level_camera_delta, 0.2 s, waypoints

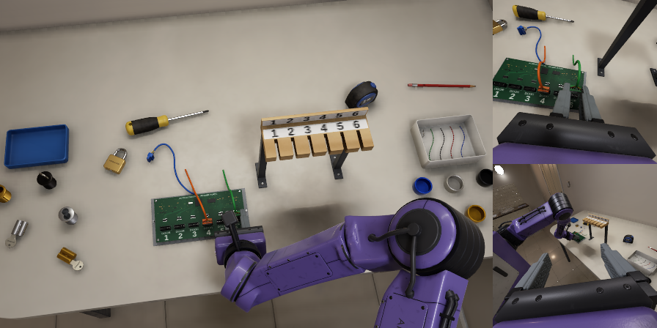R 530 557 52, -87 31 39, 42 4 91, 94. L -8 933 276, -10 65 75, 99 0 13, 21. Camera 989, 1 92 40, 100 -2 0

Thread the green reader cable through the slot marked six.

L504475501498493493479
